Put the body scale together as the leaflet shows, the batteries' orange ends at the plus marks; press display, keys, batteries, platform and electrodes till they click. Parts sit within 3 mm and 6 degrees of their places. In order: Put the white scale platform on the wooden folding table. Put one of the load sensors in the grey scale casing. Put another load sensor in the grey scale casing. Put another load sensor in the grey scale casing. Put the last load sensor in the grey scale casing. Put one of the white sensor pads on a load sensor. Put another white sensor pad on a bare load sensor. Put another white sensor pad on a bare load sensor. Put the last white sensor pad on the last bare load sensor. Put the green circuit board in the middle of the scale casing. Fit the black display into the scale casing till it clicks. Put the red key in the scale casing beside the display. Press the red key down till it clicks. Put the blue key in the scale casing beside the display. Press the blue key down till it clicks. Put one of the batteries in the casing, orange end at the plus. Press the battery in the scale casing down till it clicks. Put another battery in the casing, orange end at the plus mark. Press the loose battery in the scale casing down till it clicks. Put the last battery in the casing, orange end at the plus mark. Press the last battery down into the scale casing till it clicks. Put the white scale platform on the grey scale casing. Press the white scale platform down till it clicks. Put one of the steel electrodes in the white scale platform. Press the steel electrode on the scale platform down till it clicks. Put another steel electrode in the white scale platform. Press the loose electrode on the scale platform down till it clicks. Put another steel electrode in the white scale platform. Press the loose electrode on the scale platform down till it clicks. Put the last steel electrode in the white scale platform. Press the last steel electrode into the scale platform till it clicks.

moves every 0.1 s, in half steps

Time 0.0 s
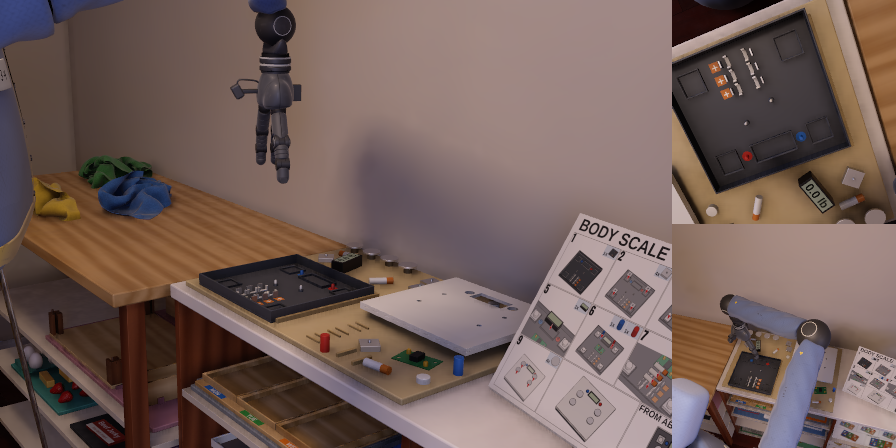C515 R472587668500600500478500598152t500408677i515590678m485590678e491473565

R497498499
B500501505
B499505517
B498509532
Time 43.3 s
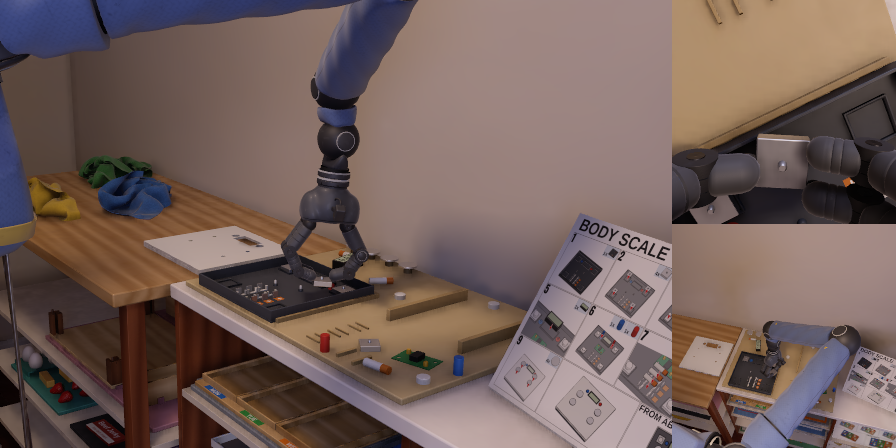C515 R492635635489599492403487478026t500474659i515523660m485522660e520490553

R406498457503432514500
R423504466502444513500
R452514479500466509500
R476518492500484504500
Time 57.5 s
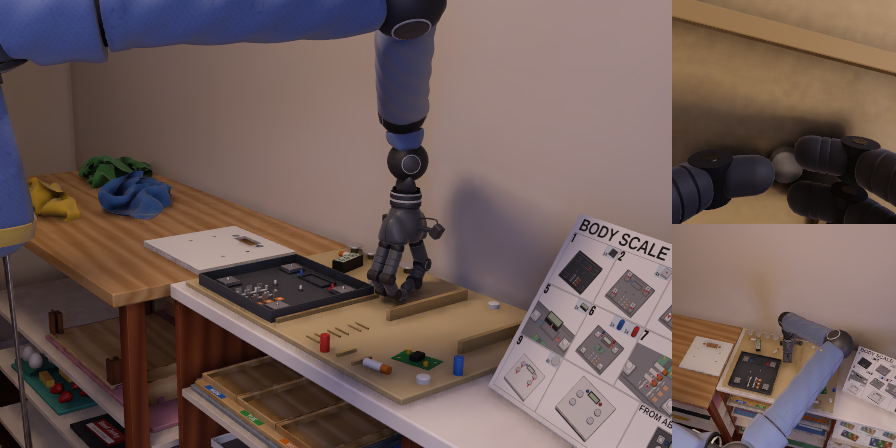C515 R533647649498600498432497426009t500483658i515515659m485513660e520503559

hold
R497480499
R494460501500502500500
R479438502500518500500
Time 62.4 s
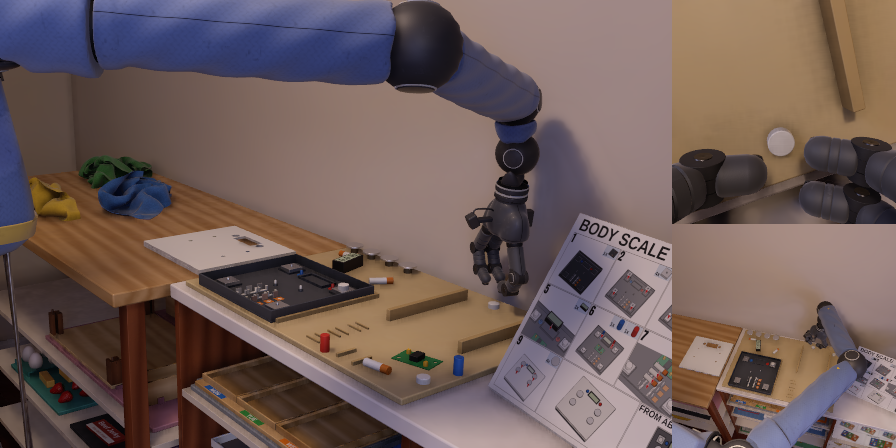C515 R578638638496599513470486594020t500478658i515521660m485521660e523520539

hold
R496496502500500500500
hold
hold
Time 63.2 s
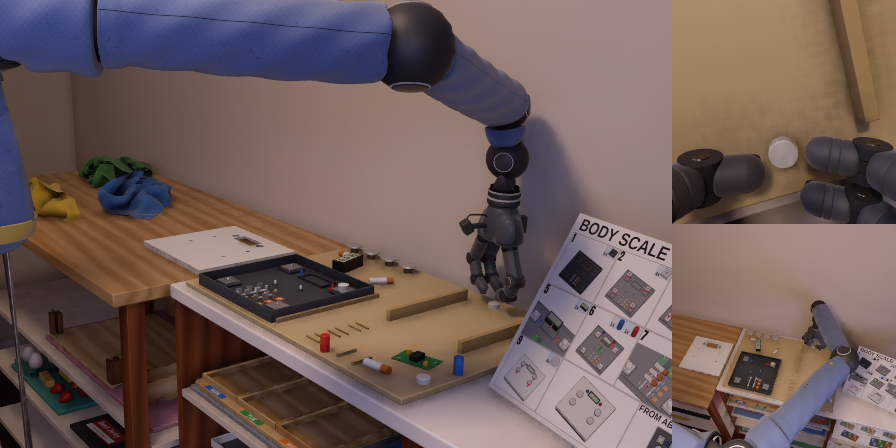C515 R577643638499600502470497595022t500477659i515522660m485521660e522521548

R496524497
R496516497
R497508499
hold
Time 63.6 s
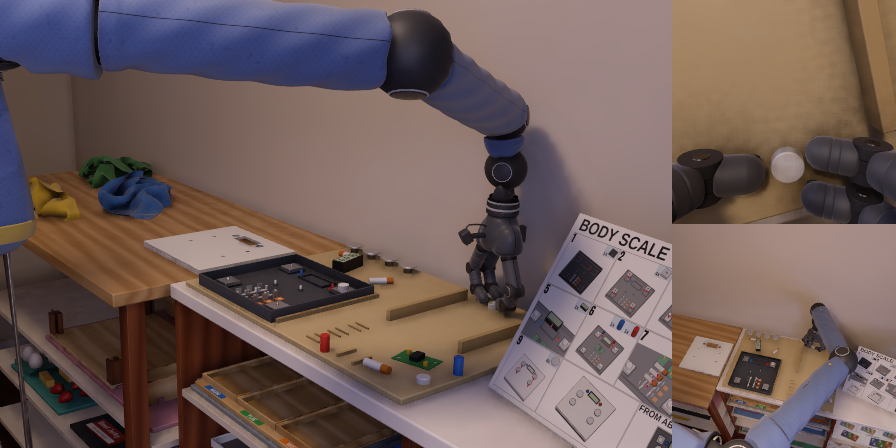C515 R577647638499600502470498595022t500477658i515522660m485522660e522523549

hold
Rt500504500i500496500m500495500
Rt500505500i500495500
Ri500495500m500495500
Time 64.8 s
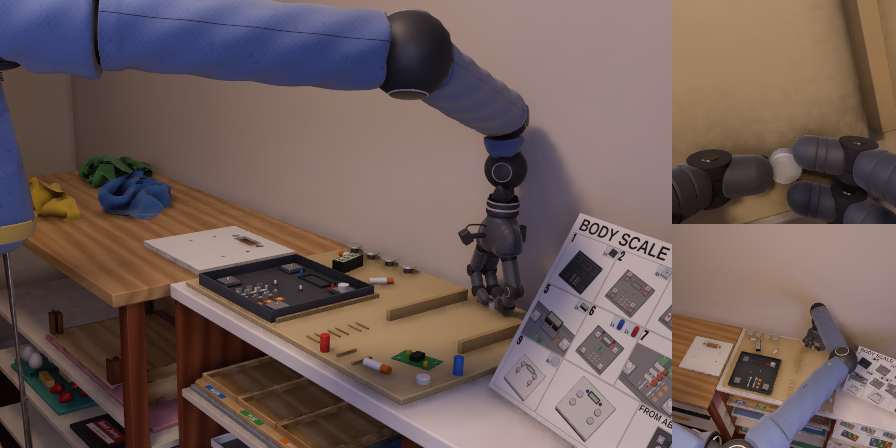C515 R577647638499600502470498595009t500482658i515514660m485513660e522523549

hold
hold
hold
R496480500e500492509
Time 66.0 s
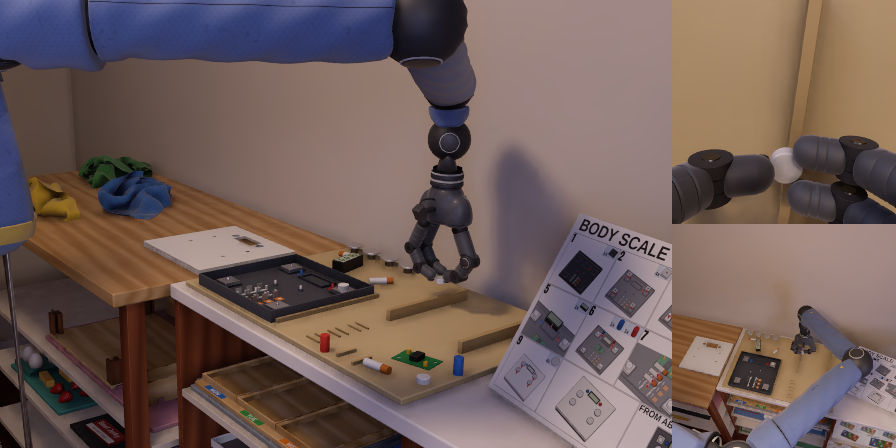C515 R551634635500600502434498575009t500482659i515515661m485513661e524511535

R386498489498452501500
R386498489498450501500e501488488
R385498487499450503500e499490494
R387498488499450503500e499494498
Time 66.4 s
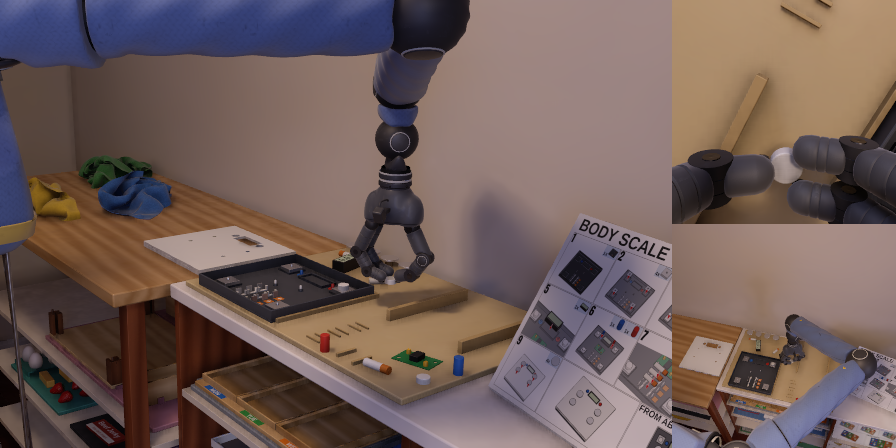C515 R524634633499600501410499543009t500482659i515515661m485513661e524508531

R387500488499450503500e499498503
R388496490499452503500e499498507
R386498491499452503500e499498512
R386498489498450501500
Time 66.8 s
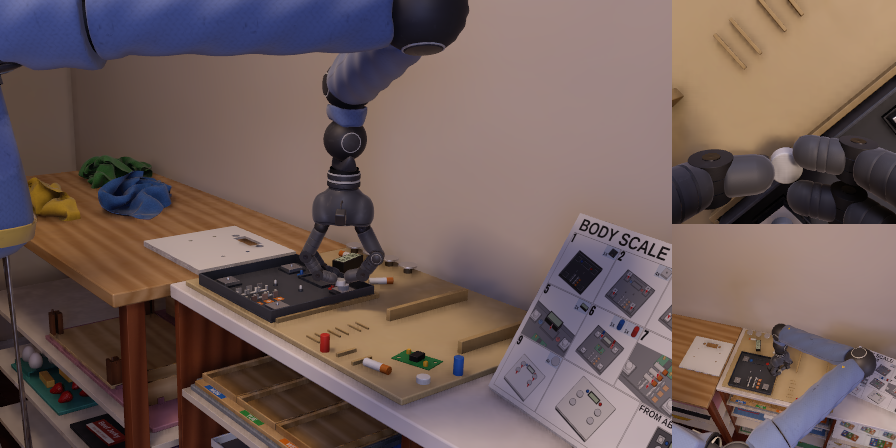C515 R504634631499600501401499513009t500482659i515515661m485513661e524507532

R387498488498450501500
R390498489499452503500
R395502489499456503500e499500530
R423510493499468503500e498506528
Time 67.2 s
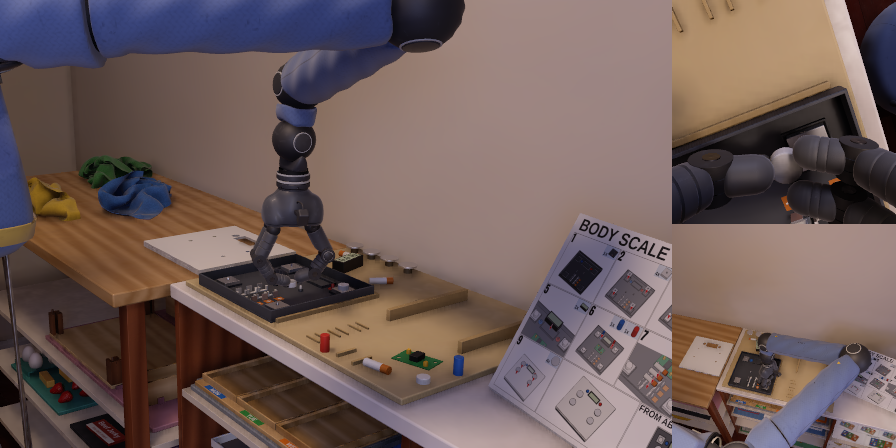C515 R479634628499600500403499475009t500482659i515515661m485513661e524507538

R456518497499482503500
R479516497499492503500
hold
hold
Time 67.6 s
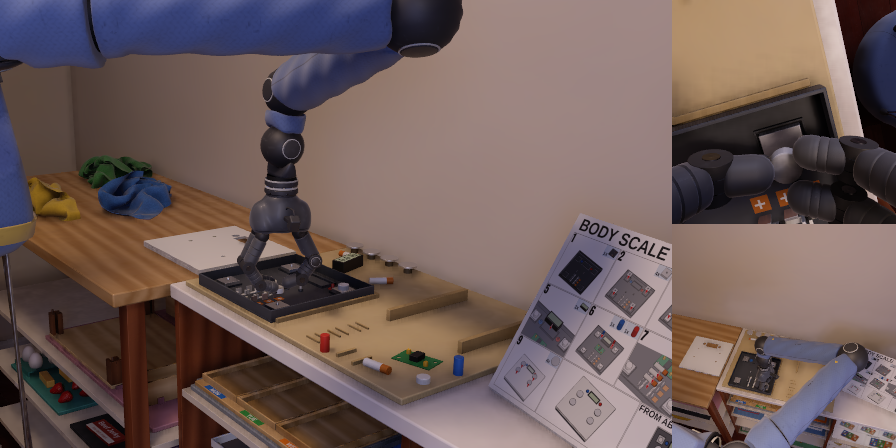C515 R475637628497600499405497470009t500482659i515515661m485513661e523508541

hold
R497514504
R497528504497500499500
R496530502
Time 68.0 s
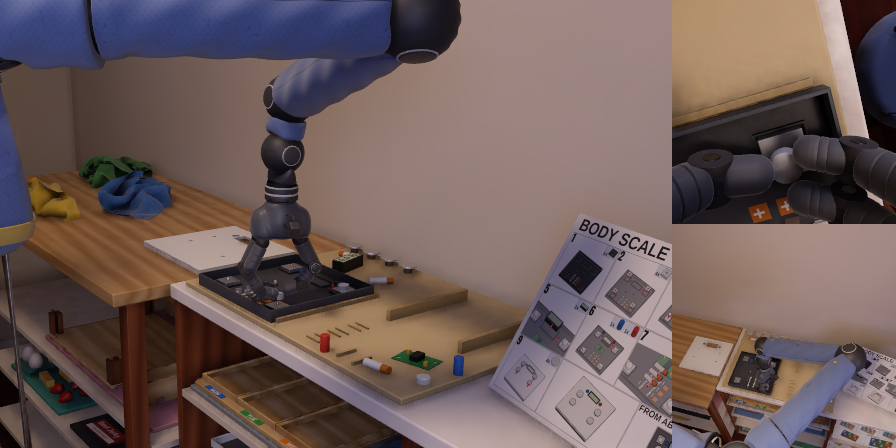C515 R475640628497600499405497470009t500482659i515515661m485513661e523510543

R496520502t500502499m500498499
R498510501t500501500i500499500m500499500
Rt500499500i500501500m500501500
Rt500498500i500502500m500502500
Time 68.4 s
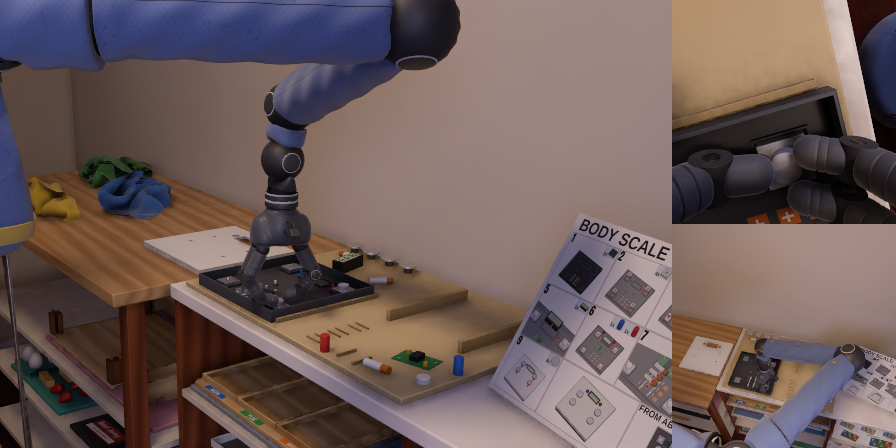C515 R475643628498600498405497470009t500482659i515515661m485514661e523513543

Rt500496500i500504500m500504500
Ri500505500m500506500
hold
hold
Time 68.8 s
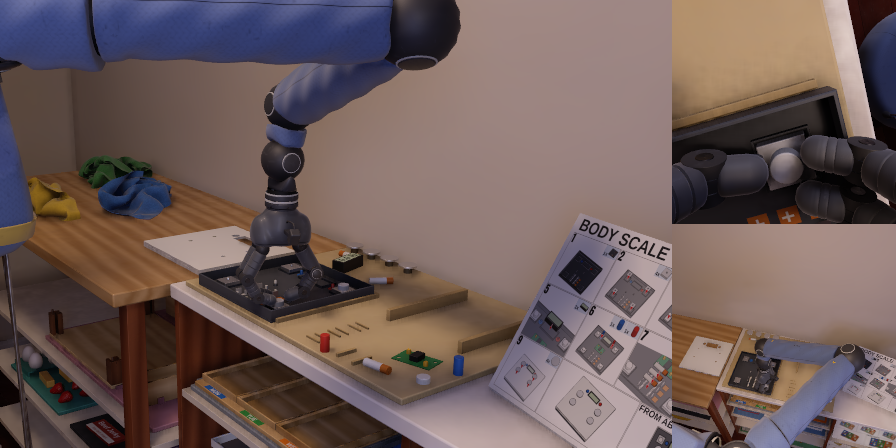C515 R476643628498600498405497470017t500479659i515519661m485519661e523513543

Ri500500499m500501499
hold
hold
Rt500501500
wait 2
R498470496
R505446488502504499500t500497500i500503500m500503500
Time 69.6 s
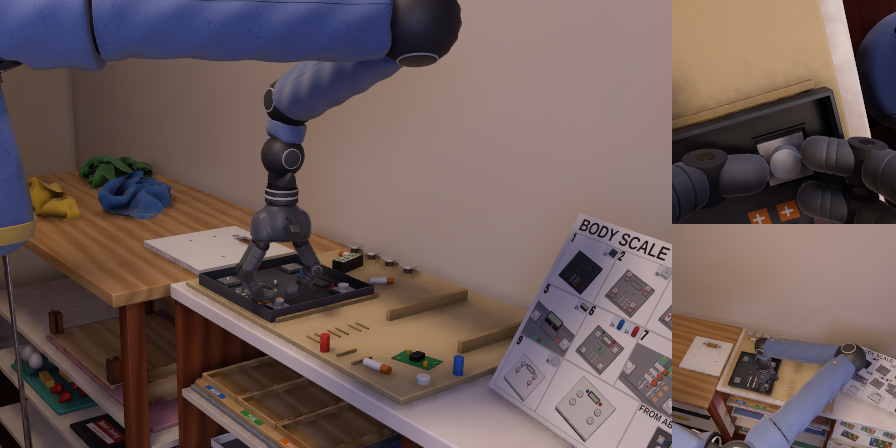C515 R476639628498600499405497470017t500479659i515519660m485519660e523512543

R530452461501510497500e505466437
R552474434499518498500
R566490421500522500500
R568498416500524500500
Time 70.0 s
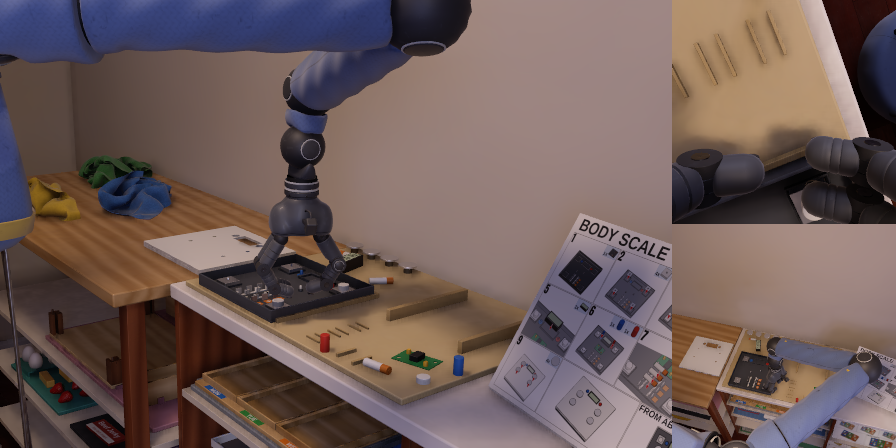C515 R487635614498600499401498483023t500476659i515522660m485522660e524507525

R569498417500524500500e492500388
R566496421500522500500e488498393
R565496419500522500500e483502393
R568496416500522500500e479500394
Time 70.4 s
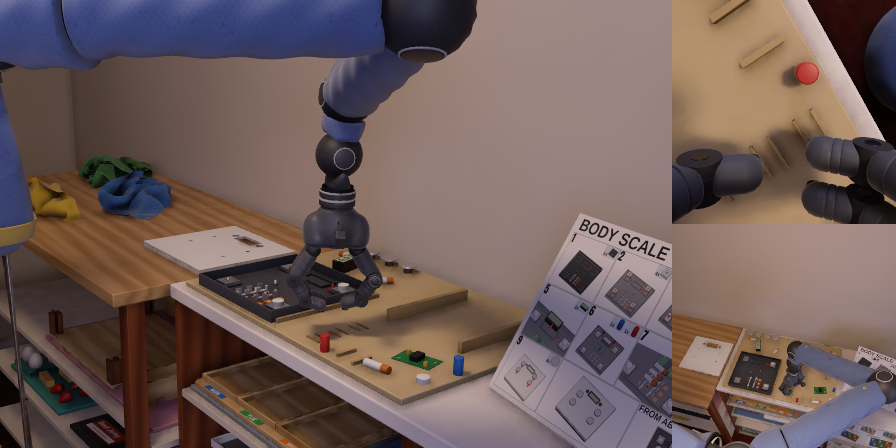C515 R502635596497600500400497500023t500476659i515522660m485522660e521507502

R569498417499524498500
R567498418499524498500
R566498416500522500500
R567496418500522500500
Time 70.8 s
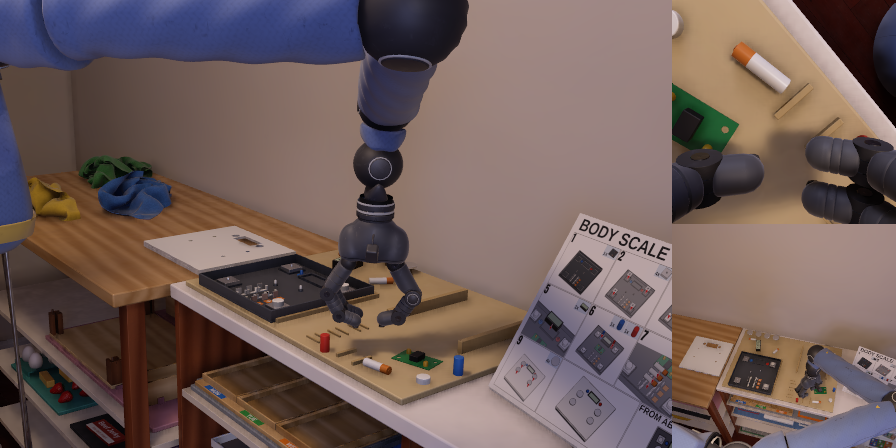C515 R515635581497600501401497514023t500476659i515522660m485522660e516508481

R567496418499524498500e469504424
R566496421499524498500e470498430
R566496421499522498500
R561498425500520500500
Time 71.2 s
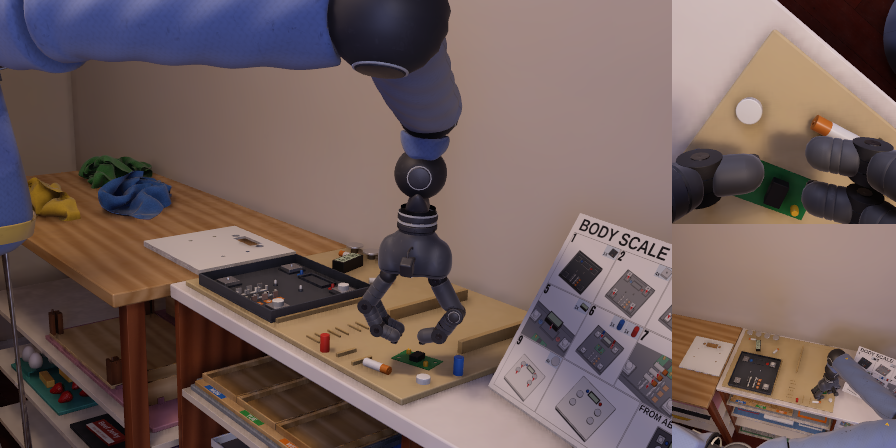C515 R531635561497600501406497533023t500476659i515522660m485522660e509508465

R543510446500514500500
R523518469499508498500
R506512490
R499502498499502498500
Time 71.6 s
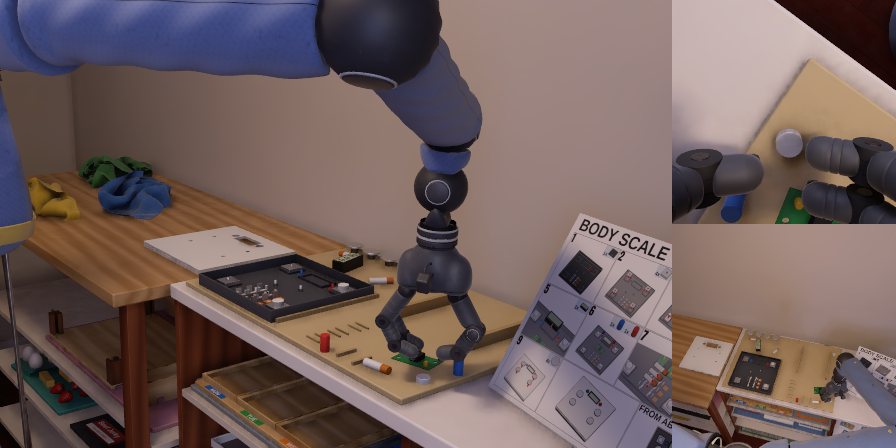C515 R536638555497600501407497538023t500476659i515522660m485522660e507510460

hold
hold
hold
R494506501500518500500
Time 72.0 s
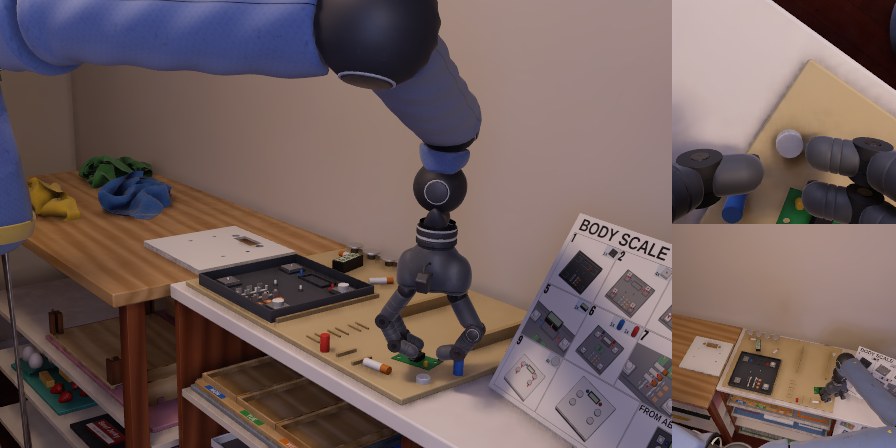C515 R536638555498600501408497539023t500476659i515522660m485522660e506510459

R489516501500534500500
R491526500500528500500
R496532500
R496530502500502500500e507506510
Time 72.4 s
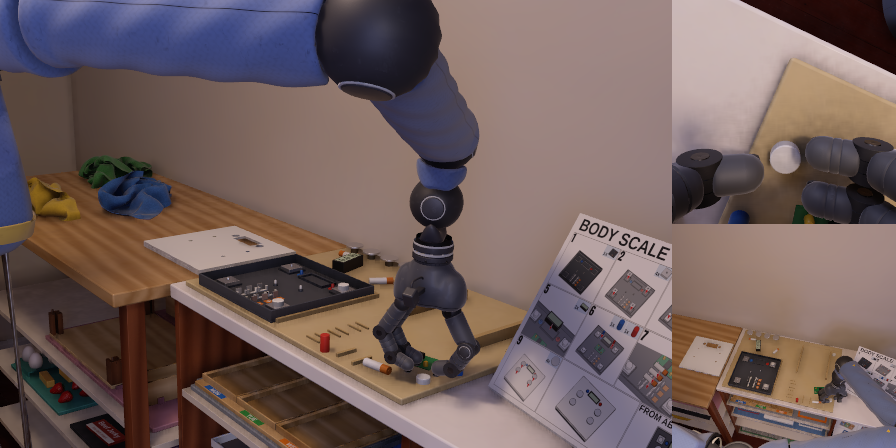C515 R535645555498600501416497553023t500476659i515522660m485522660e507513460

R498522501t500506500i500496500m500496500
R498508501t500507500i500495500m500495500
Rm500495500
Rt500504500i500495500m500495500
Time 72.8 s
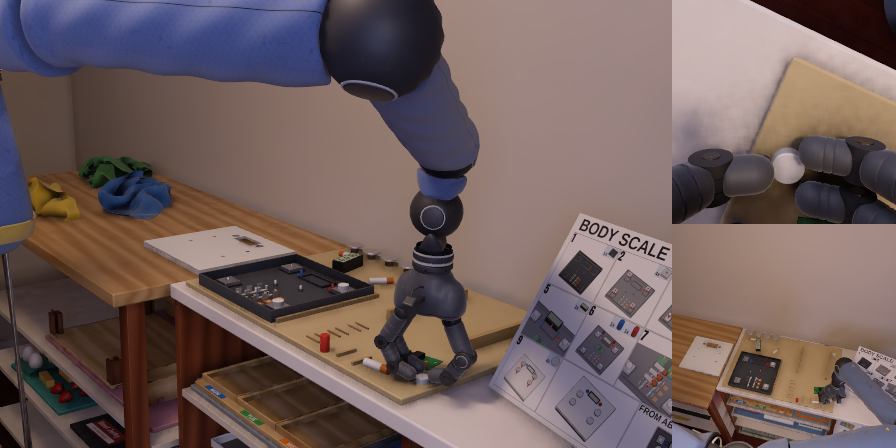C515 R535647555498600501416497554012t500483659i515518660m485518660e507513461

Ri500495500m500495500
Rt500503500i500495500m500495500
R498498501t500498500i500495500m500501500
Rt500498499i500494499
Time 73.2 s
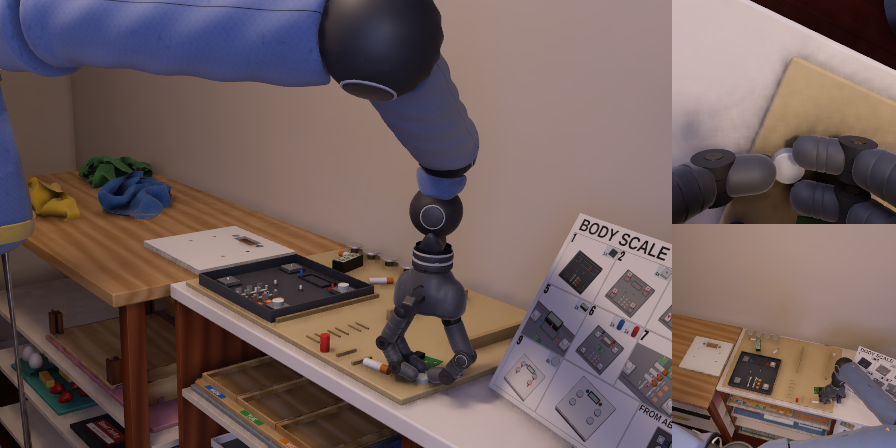C515 R535647555498600502416497553008t500484659i515514661m485515661e507513461

Ri500494499
Ri500494500
Rt500502499i500500499m500498499
Rt500503499
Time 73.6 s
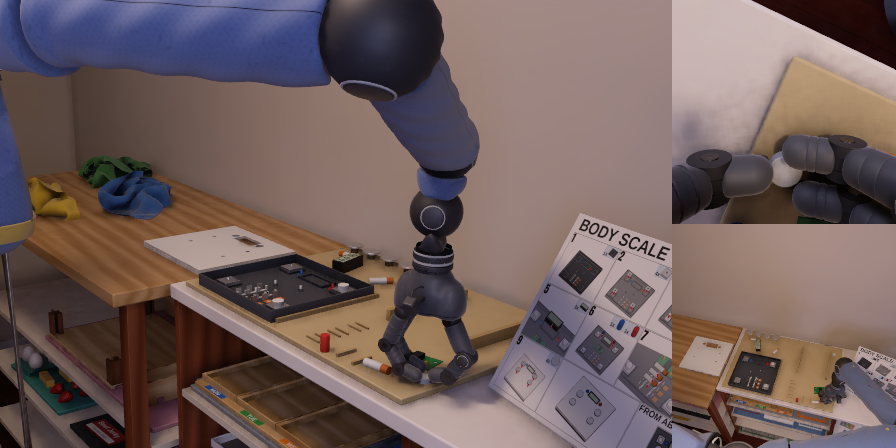C515 R535647555498600502416497553007t500482658i515509660m485516660e507513461

Ri500501499m500497499
hold
hold
R496480500
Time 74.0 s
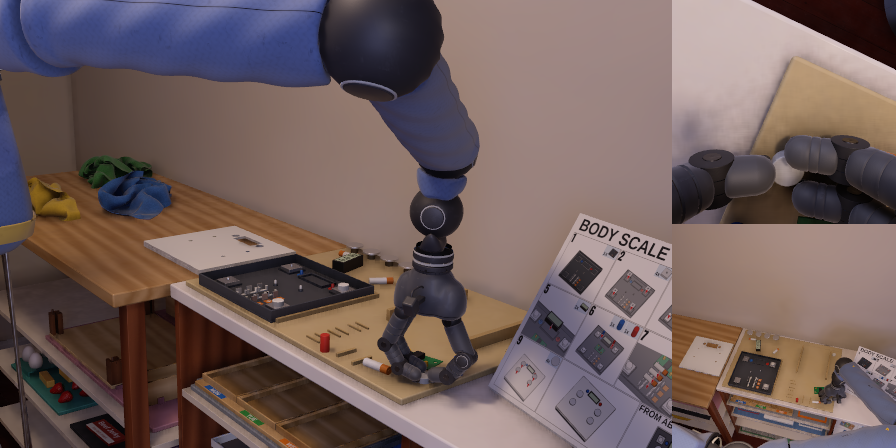C515 R535647555498600502416497553007t500483658i515510659m485516660e507513461

R495458504
R487438524500498500500
R478432546500494500500
R464452576498490501500e527482556
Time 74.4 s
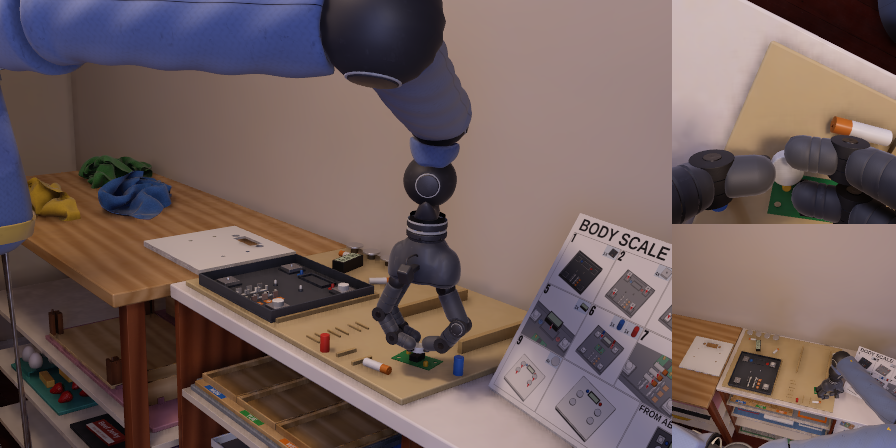C515 R532635562498600502414497551007t500483658i515510659m485516660e508510462

R456480597498490501500e539488584
R453496605498488501500e540496596
R453496605500488500500e536494592
R453496603500488500500e533496595
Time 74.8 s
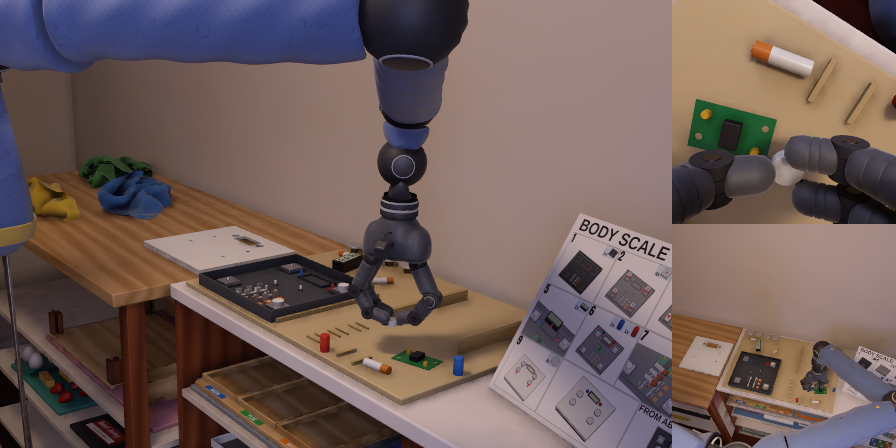C515 R524634581498600501411498545007t500483658i515510659m485516660e516507481

R451496604500488500500e530498599
R450498607500488500500e527506600
R452498606502488499500e521506601
R453496605502488499500e517502599
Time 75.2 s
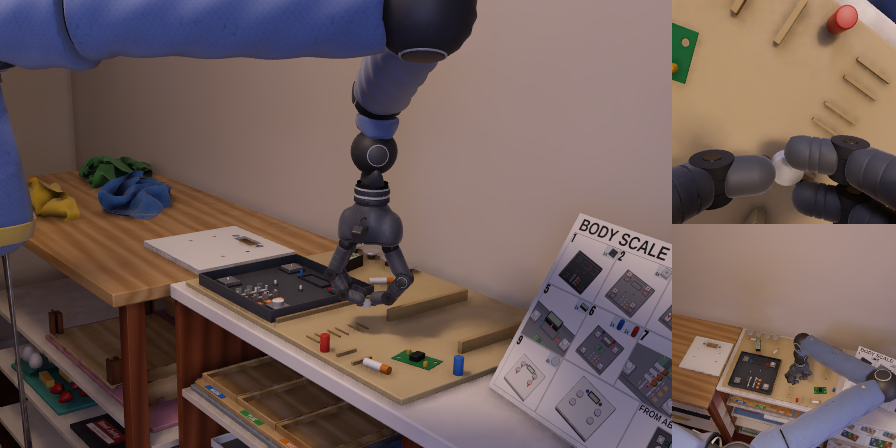C515 R515634603498600500407498537007t500483658i515510659m485516660e522507504

R453496603500488500500e513502605
R451496604500488500500e510504602
R451498604501488502500e504506607
R453496603503488501500e498502606
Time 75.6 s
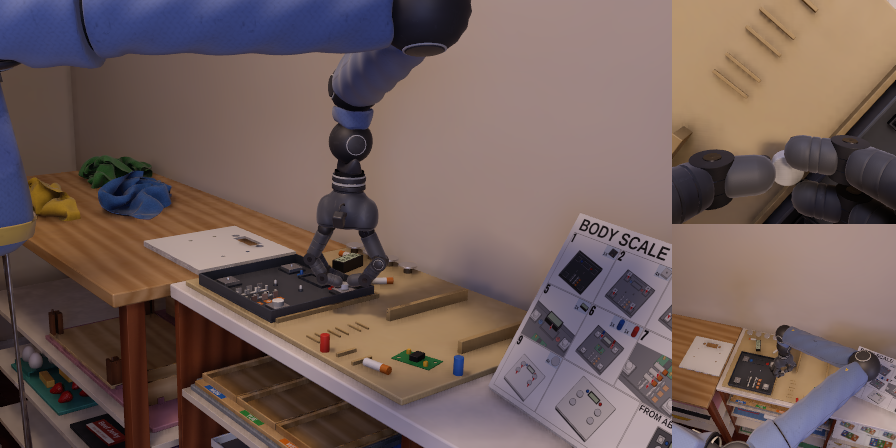C515 R504634628497600500404497527007t500483658i515510659m485516660e524507528

R451496604502488499500e496506605
R453498603502488499500i500501501e492510602
R453496603502488499500e485510605
R453498603500488500500e482508604
